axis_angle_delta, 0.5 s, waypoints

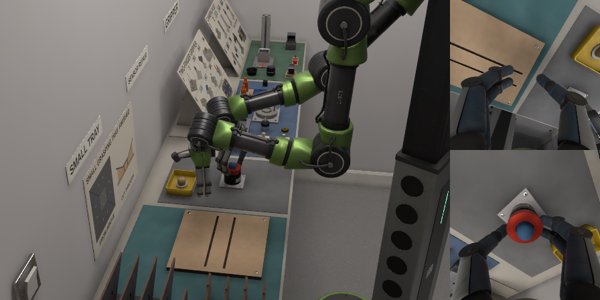R 470 139 58, 1 5 -100, 8 100 6, 47, tips 0 -34 145, 12 31 146, -12 30 146. L 418 350 117, -5 4 -100, 75 -65 -7, 37, tips 0 28 146, 12 -26 146, -12 -27 147. Base. Camera -560 1462 1170, 53 -66 -53, -78 -63 0

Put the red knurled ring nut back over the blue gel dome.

right position: 0.0 0.0 -0.1; rotation: 0.00 0.01 -1.00 80.0; gripper: 3.2; thumb: 0.0 2.7 -0.8; index: 0.0 -2.0 -0.4; middle: 0.0 -1.9 -0.5
left position: 0.1 0.0 -0.1; rotation: -0.11 -0.41 -0.91 0.5; gripper: 3.7; thumb: 0.0 0.0 0.0; index: 0.0 0.0 0.0; middle: 0.0 -0.1 0.0
base: 0.0 0.0 0.0
